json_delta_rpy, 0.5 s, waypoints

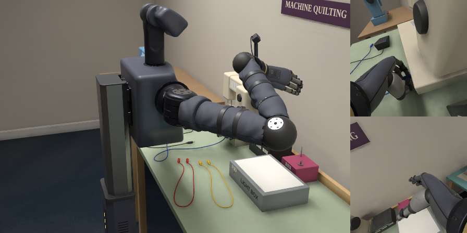R 471 -156 480, 52 63 -57, 77 -64 1, 96, tips 15 -12 123, 21 106 124, 4 106 125, -13 107 122, -28 104 102. L 528 362 31, 38 3 -93, 7 -100 0, 0, tips 14 -37 105, 18 -57 108, 6 -45 63, -10 -43 56, -22 -42 51. Base. Camera -321 -1366 894, 29 89 -36, 95 -31 -1

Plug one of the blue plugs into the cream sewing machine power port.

{"right": {"position": {"x": 3.1, "y": 0.1, "z": -1.2}, "rotation": {"roll": 0.0, "pitch": 0.1, "yaw": 0.0}}, "left": {"position": {"x": 13.0, "y": -2.3, "z": 1.0}, "rotation": {"roll": -0.1, "pitch": -0.5, "yaw": -0.2}, "thumb": {"thumb_x": 6.9, "thumb_y": -22.7, "thumb_z": -14.8}, "index": {"index_x": 6.0, "index_y": 23.2, "index_z": -18.1}, "middle": {"middle_x": 0.0, "middle_y": 0.0, "middle_z": 0.1}, "ring": {"ring_x": 0.5, "ring_y": 0.3, "ring_z": 0.4}, "little": {"little_x": 0.8, "little_y": 0.8, "little_z": 1.0}}, "base": {"forward": 0.2, "left": 0.0, "turn_left": -0.1}}
